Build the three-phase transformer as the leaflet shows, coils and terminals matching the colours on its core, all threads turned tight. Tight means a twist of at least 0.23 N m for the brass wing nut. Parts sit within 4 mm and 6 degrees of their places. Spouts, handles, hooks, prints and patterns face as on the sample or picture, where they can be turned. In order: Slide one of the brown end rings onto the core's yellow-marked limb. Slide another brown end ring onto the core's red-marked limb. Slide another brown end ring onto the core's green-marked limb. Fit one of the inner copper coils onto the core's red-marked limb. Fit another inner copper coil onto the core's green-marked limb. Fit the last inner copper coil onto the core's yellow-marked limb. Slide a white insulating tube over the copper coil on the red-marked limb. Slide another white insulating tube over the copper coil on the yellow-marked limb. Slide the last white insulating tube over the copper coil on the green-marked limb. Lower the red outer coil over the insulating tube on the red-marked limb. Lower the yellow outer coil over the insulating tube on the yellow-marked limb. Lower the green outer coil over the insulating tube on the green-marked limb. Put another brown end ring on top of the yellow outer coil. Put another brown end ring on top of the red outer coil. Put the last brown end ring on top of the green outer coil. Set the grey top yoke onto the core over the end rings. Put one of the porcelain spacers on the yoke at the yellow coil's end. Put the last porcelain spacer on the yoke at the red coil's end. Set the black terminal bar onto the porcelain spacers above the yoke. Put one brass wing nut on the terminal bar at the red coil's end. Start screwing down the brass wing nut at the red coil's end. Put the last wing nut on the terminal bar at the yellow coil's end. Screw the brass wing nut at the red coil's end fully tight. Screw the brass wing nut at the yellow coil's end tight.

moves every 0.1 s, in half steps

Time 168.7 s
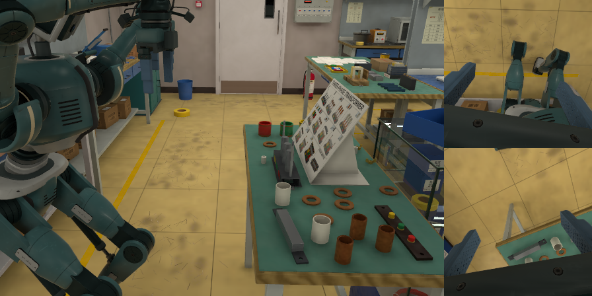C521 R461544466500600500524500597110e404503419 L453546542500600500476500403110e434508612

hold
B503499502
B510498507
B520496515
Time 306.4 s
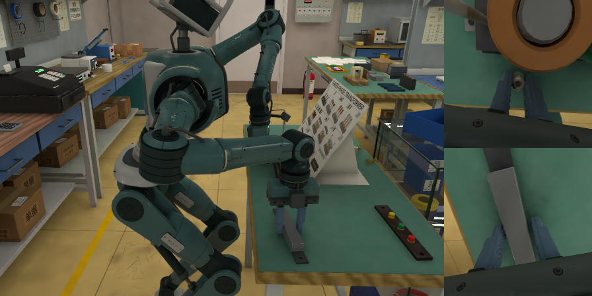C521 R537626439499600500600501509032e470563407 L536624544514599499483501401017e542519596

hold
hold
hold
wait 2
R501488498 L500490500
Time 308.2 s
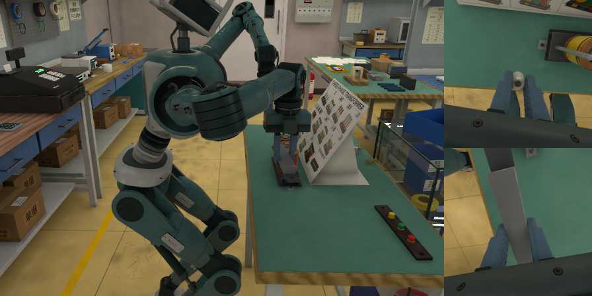C521 R538594476500600499600500503026e496544412 L543595574513599497483499401017e522513641

R503472610500504500500 L526484590
R503472610501504498500e588432567 L522488576
R504472609501506498500e581434577 L515490560
R504470606e573442584 L510492540e479530534
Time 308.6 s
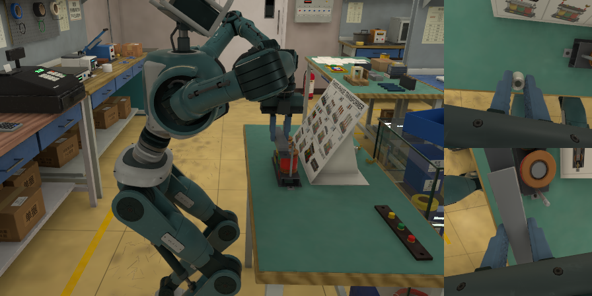C521 R539589500500600499600500499026e515530426 L547592589513599497483499402017e512521657

R504472603502504501500e563450586 L506496524e492528522
R503474589502504501500e549460578 L504498511e498516509
R504478569501504498500e533470563
R504482545e520482541
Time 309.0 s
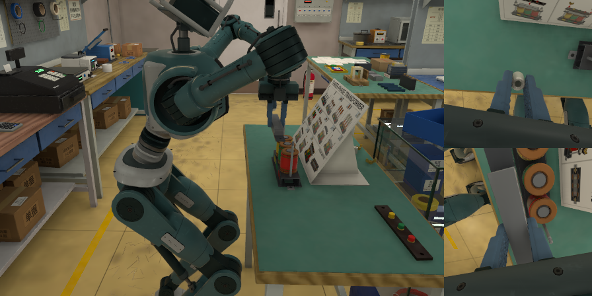C521 R539585517500600499600500497026e527521443 L547592592513599497483500402017e511525660

R504486529501502498500e510490525
R503490515e504494511
Re500496503
hold
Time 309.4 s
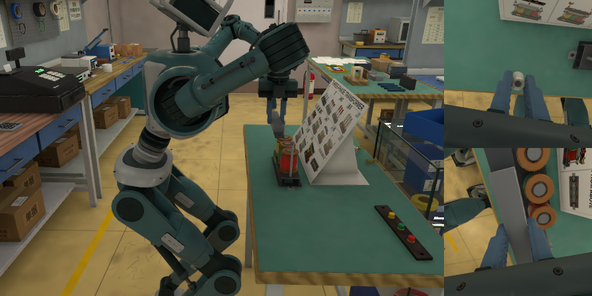C521 R539584520500600499600500496026e528520447 L547592591513599497483500402017e511525660

hold
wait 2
R504496501
R510496503
R516498509
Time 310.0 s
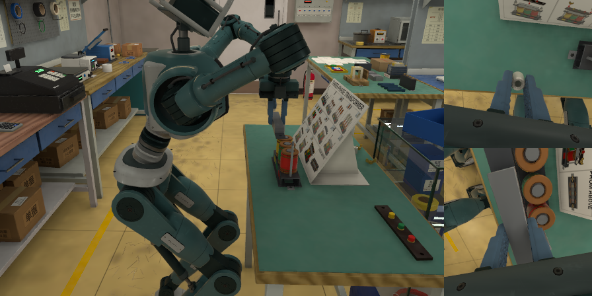C521 R540585520500600499600500496026e529521447 L547592591513599497483500402017e511525660

R524500512
R531502516
R537502518
R533502517
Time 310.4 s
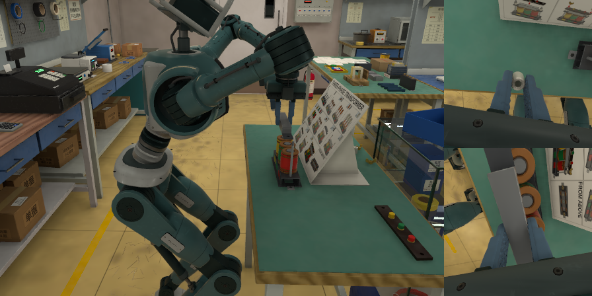C521 R547586524500600499600500496026e532522451 L547592591513599497483500402017e511525660

R525504514e510502519
R515506507e505500512
R506506502e503502505
R502506501e503502503
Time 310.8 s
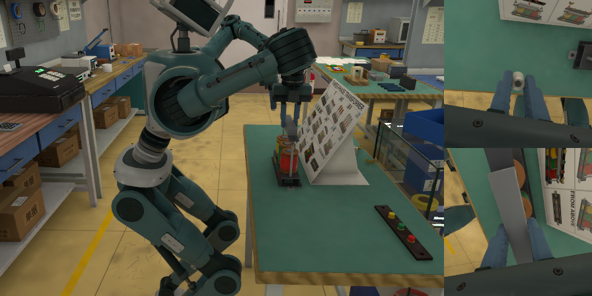C521 R551589526500600499600500496026e534523454 L547592591513599497483500402017e511525660

R500508500e503502503
R499512502e503504503
R500518500e504508501
R500522500e506510502
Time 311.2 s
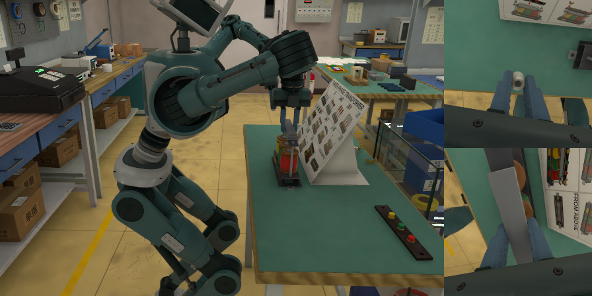C521 R551593526500600499600500496026e535525454 L547592591513599497483500402017e511525660

R500524500e506510502
R500524500e507510504
R498522499e506510502
R500512500e503506503
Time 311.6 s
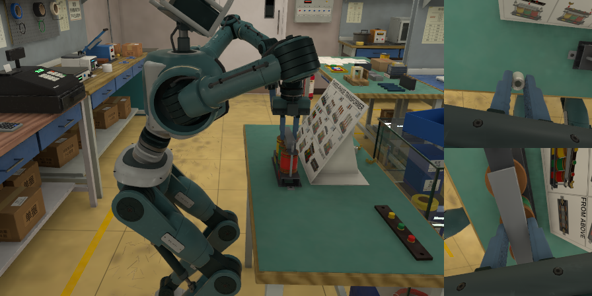C521 R551600526500600499600499496026e537527455 L547592591513599497483500402017e511525660

R500504500e502502504
R500498500e500500500
Re500500503
hold
hold
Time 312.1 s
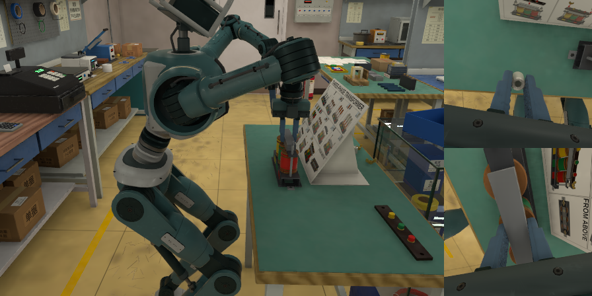C521 R551601526500600499600500496026e537528455 L547592591513599497483500402017e511525660

R500504500500500500516 L501500496500504500500
R500502500 L502498488500510500500
R500492500 L501496477500520500500
R498474499 L502494467500530500500
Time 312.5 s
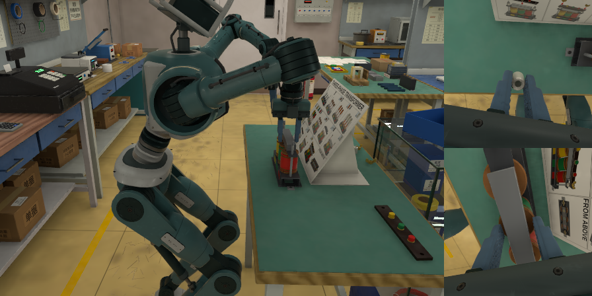C521 R551600526500600499600500496042e537528455 L548592589513599496475500403017e512524658

R500452494 L505490454500542500500
R505436488 L506488444498552499500
R511434472e473474477 L504488440498556499500e535484462
R516440456500500500515 L505488439500558500500e536484457
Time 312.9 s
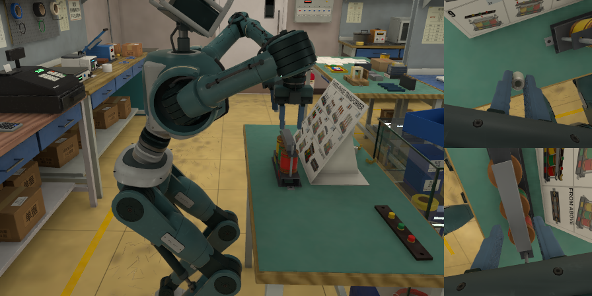C521 R552588523500600499600500496042e533523451 L549589578511599492442500419017e520522651

R524454439 L504488437500558500500e538490456
R528470424 L504490437500558500500e538496459
R534484411 L504488437498558499500e538500456
R537496405 L504488437498558499500e536502455
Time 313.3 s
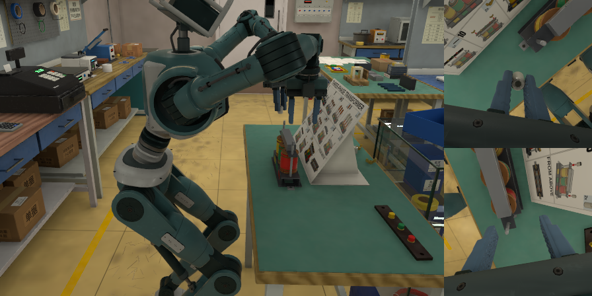C521 R558580507500600500600500496057e525525439 L550587564507599489412500452017e528520641

R532502417 L504488440500556500500e536504455
R526502433 L503488444499554502500e533504455
R516500456 L503490453499546502500
R509500474 L503494463498536499500
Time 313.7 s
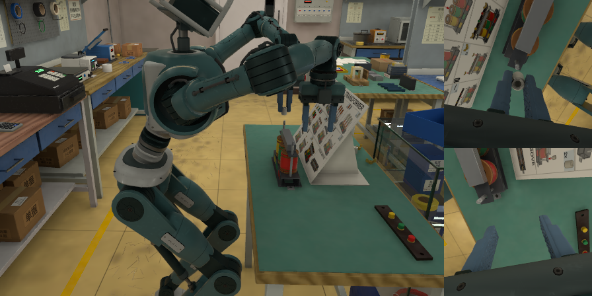C521 R564581492500600500600500496057e520529431 L551584552501599487400500490017e536521631

R505500488 L501496477498524499500
L502496486500514500500
L501500493500506500500
R500500500
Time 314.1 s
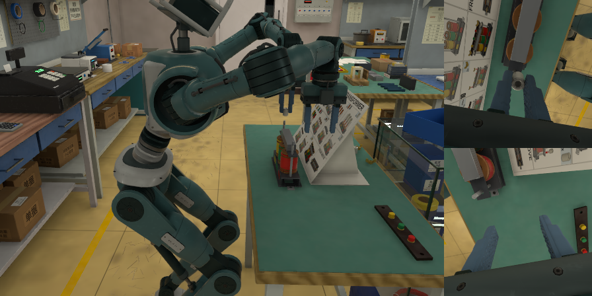C521 R564581490500600500600500496057e519529430 L551584548500599487400500503017e538522628

hold
hold
L500502506
L501504508
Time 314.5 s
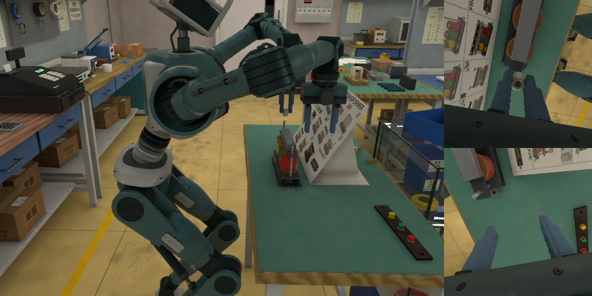C521 R564581490500600500600500496057e519529430 L551584549500599486400500503017e538522629

L501510511
L500514513
L499516510503500500500
L500514506
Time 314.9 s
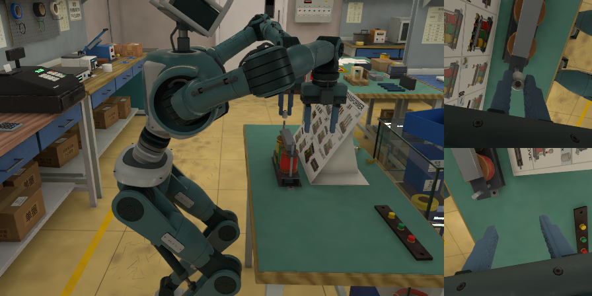C521 R564581490500600500600500496057e519529430 L551587551500599488400500503017e538523631

L500514503
L502514501
L500516500
L500520500
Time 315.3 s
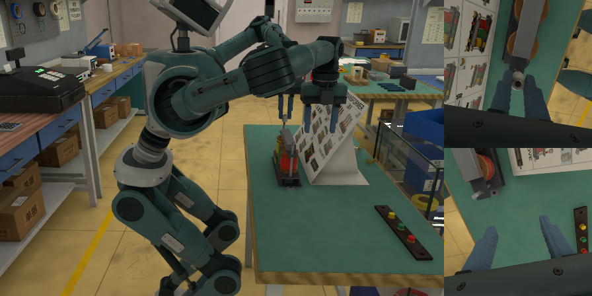C521 R564581490500600500600500496057e519529430 L551590551500599488400500503017e539525630

L500526500e503506500
L500530500e504506498
L500530500e505508497
L500526500
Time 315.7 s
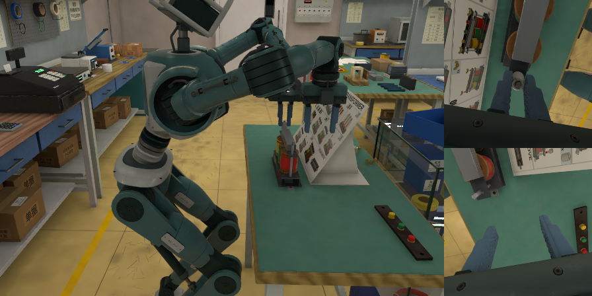C521 R564581490500600500600500496057e519529430 L551597552500599488400500503017e540526630

L500520500
L500512500
hold
hold
L500500500500500500517
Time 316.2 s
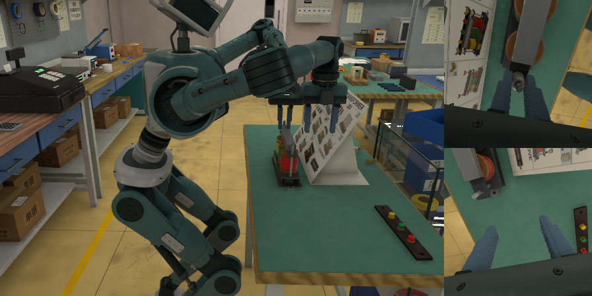C521 R564581490500600500600500496057e519529430 L551599551500599488400500503017e540528630

hold
hold
hold
L500498500
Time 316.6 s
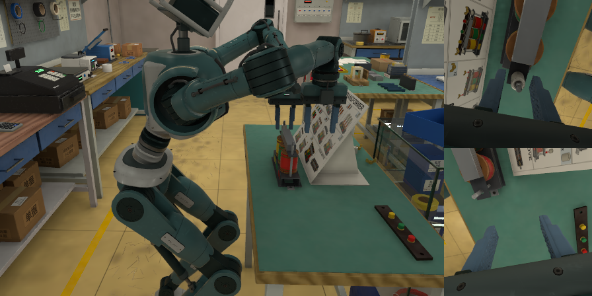C521 R564581490500600500600500496057e519529430 L551599551500599488400500503034e540528630

L500490500
L499480502
L500464506
L502450513500498500500
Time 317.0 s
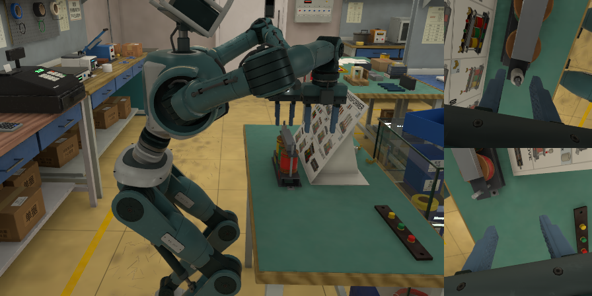C521 R564581490500600500600500496057e519529430 L551594552500599488400500503034e539526631

L502446525502494501500
L503450539503492500506e470480535
L505464559503488500500e464486545
L504482575504484501500e460500556
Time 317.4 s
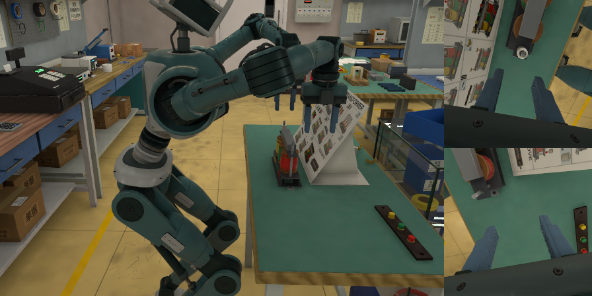C521 R564581490500600500600500496057e519529430 L552584561501599489400500497040e533523638

L506500589504482501500e457516566
L506510597507480501500e453524570
L505516605507480501500e450528568
L505518605507478501500e446532567
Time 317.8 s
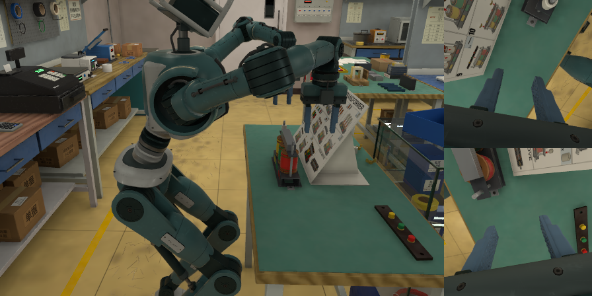C521 R564581490500600500600500496057e519529430 L552585581501600492402500482040e522528653

R500500500 L507518606507478501500e444536560
L505518605507478501500e443540554
L505518602506480502500e445540545
L506516595506482502500
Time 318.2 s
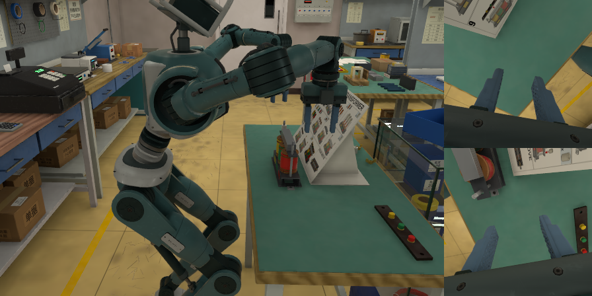C521 R564581490500600500600500496057e519529430 L553590604501600496406499467040e509536666

L505514580506484502500
L504510564506486502500
L503506542504490501500
L502504525503494500500
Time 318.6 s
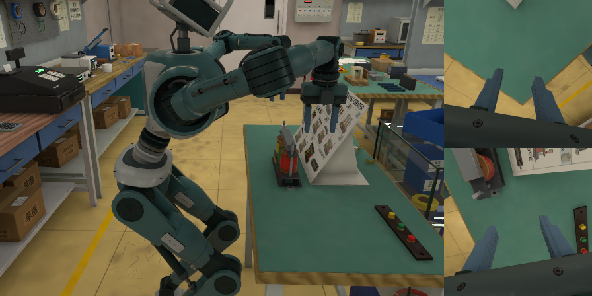C521 R564581490500600500600500496057e519529430 L554592618500600499410499457040e502543671

L501502511
hold
L500500500
hold
hold
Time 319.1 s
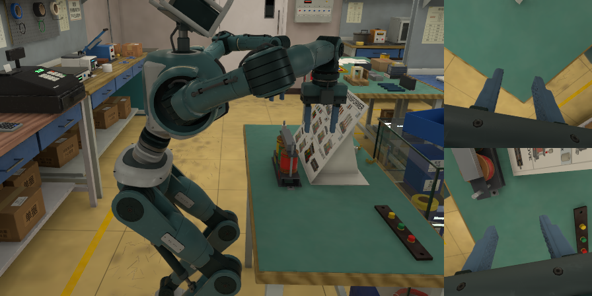C521 R564581490500600500600500496057e519529430 L554592619500600500410499456040e501543671

R500494500 L500494500
R500484500e502484501 L500484500e500480500
R500474500e502470501 L500474500e500466500
R500466500e502460501 L500464500e500460500
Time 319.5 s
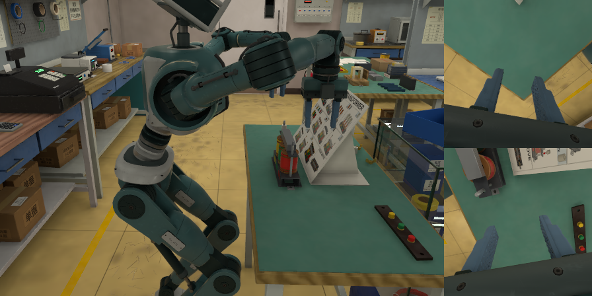C521 R564576490500600500600500496057e519526430 L554588619500600500410500456040e501540671

R500456500e500458500 L500456500e500458500
R500446500e499454502 L500448500e501454498
R500450500e499456502 L500450500e501456498
R500458500e502460501 L500456500e501460498
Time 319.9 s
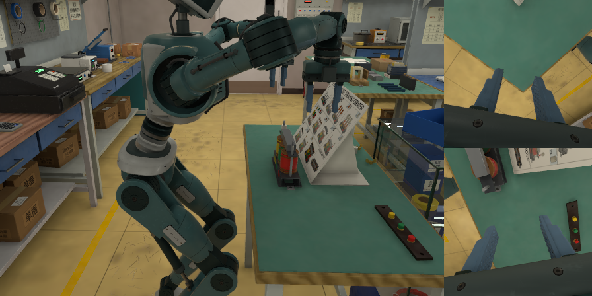C521 R564565490500600500600500496057e519516430 L554577619500600500410500456040e501530671

R500460500e502460501 L500460500e500460500
R500460500e500458500 L500460500e500458500
R500458500e500458500 L500458500e500458500
R500458500e500458500 L500458500e500458500
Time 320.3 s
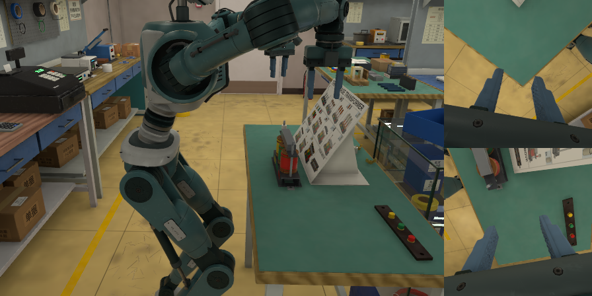C521 R564556490500600500600500496057e519507430 L554568619500600500410500456040e501521671

R500458500e500458500 L500458500e500458500
R500458500e500458500 L500458500e500458500
R500458500e500458500 L500458500e500458500
R500460500e500460500 L500460500e500460500
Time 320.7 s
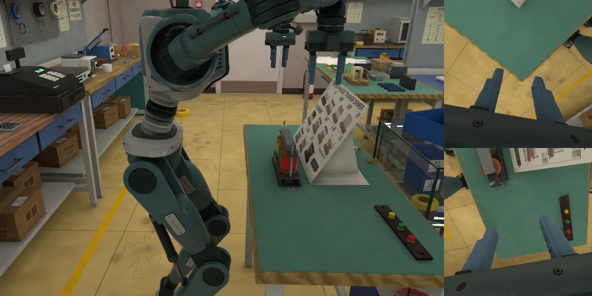C521 R564546490500600500600500496057e519498430 L554558619500600500410500456040e501511671

R500462500e500460500 L500462500e500460500
R500462500e500460500 L500460500e500460500
R500460500e500460500 L500460500e500460500
R500460500e500460500 L500462500e500460500
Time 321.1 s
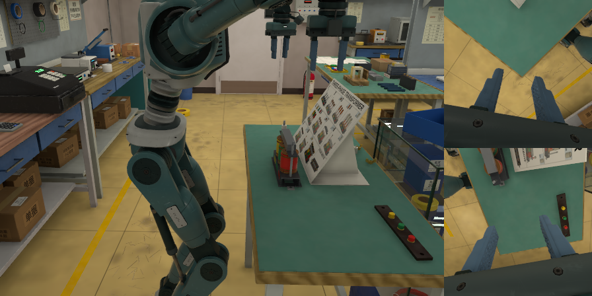C521 R564538490500600500600500496057e519489430 L554550619500600500410500456040e501503671

R500460500e500460500 L500462500e500460500
R500464500e500462500 L500464500e500460500
R500474500e501466498 L500472500e500464500
R498486499e501476498 L500482500e502476501
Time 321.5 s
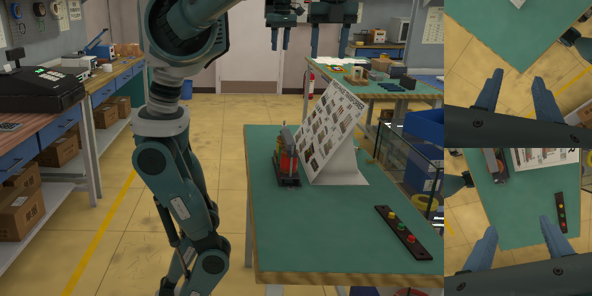C521 R564531490500600500600500496057e519481430 L554542619500600500410499456040e501494671

hold
R500498500 L500500500
hold
hold
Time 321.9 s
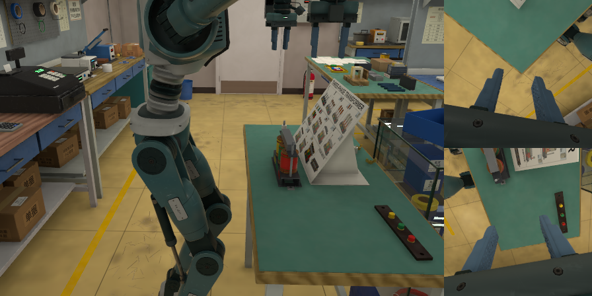C521 R564531490500600500600500496057e519479430 L554542619500600500410499456040e501493671

hold
B500500498
B499502486
B498506469
B498509453
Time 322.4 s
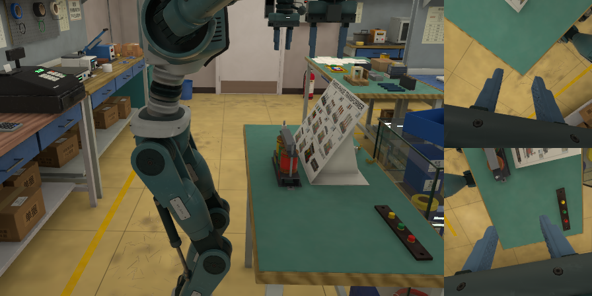C521 R561531487500600500600500492057e514479429 L557542616500600500408500460040e507493670

B498510447
B497510449
B498508460
B499504479
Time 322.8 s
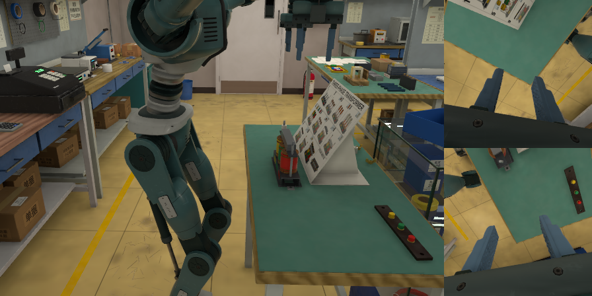C521 R551531477500600500597500477057e496479427 L566542605500600500403500474040e524493667

B500501494
B500500500
B500500498
B500500496
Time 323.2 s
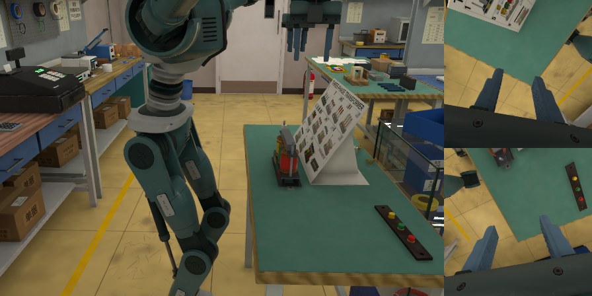C521 R550531476500600500597500476057e494479426 L567542604500600500403499475040e526493666

B499501494
B499502492
B500502491
L500500500 B500502490
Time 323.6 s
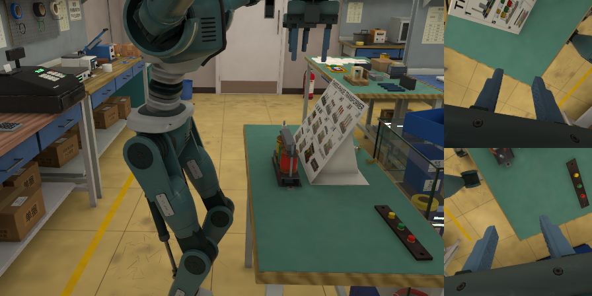C521 R548530475500600500596500473057e491479426 L568542603500600500403500478040e528493665

B499502489
B499502487
B499502486
B499503486
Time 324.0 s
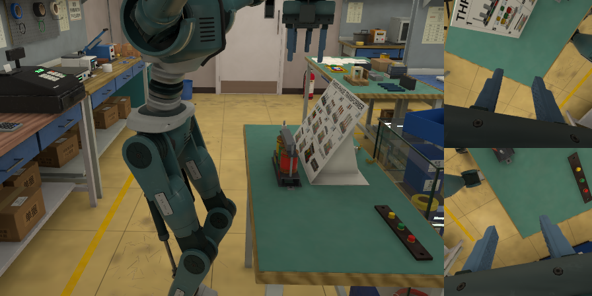C521 R545531472500600500595500470057e486479426 L570542599500600500402500481040e533493663

B499503485
B499503484
B499503484
B499503483
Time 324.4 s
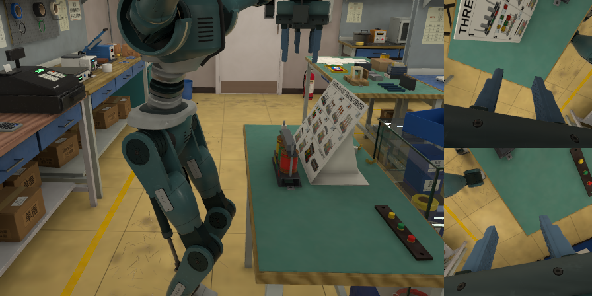C521 R542531470500600500594500465057e480479427 L572542596500600500401500486040e538493661

B500503483
B499503482
B499503482
B499504483
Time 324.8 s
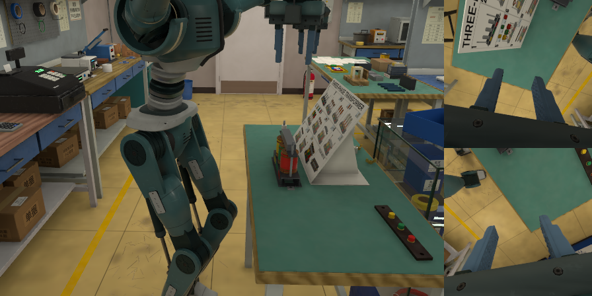C521 R537531467500600500592500460057e474479427 L575542591499600500400499492040e544493658

B499504483
B499503483
B499503484
B499503485
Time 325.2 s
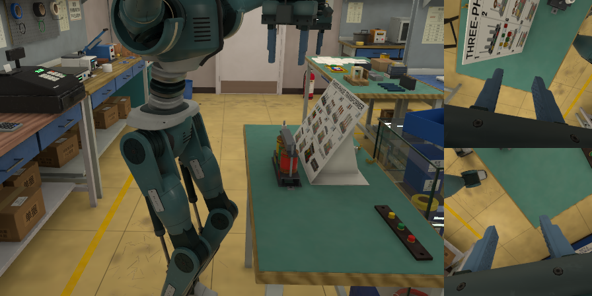C521 R533531464500600500590500455057e468479428 L577542587500600500400500497040e550493655

B499503485
B500502486
B500502487
B499502488
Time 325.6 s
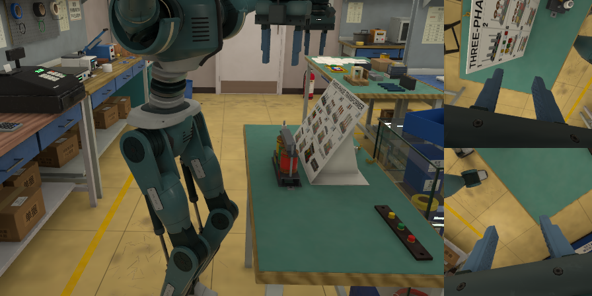C521 R529531463500600500588500452057e462479429 L578542583500600500400500501040e554493653

B499502489
B499502490
B500502492
B500501493
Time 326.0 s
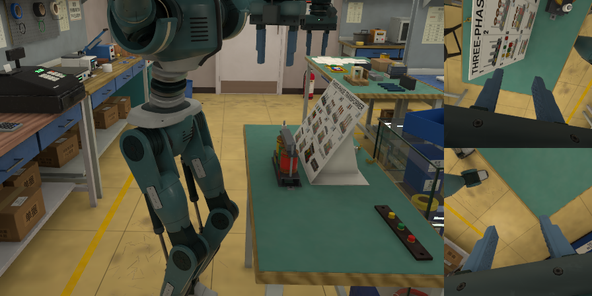C521 R526531462500600500586500449057e459479430 L579542580500600500400500504040e557493651

B500501495
R500500500 B500501496
hold
hold
